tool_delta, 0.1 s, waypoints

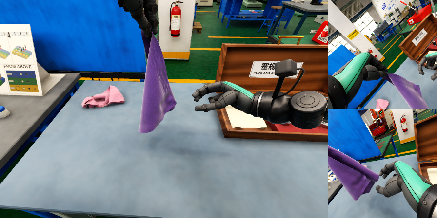R 97 275 311, -89 46 5, 6 0 100, 32, tips 15 24 124, 24 70 125, 6 71 125, -10 40 66, -21 39 60. L -31 88 330, 20 91 37, -43 42 -80, 0, tips 14 -41 126, 24 -50 126, 5 -49 126, -10 -43 56, -22 -42 51. Base. Head 4 36. Camera 442, -1 70 72, 100 1 0

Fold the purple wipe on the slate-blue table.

R501500500500500499499t500501500i500500500m500500500r500500499l500500500 L500500500500500500500t503477491i497511496m500511494r500500500l501500500 B500500500 E499499
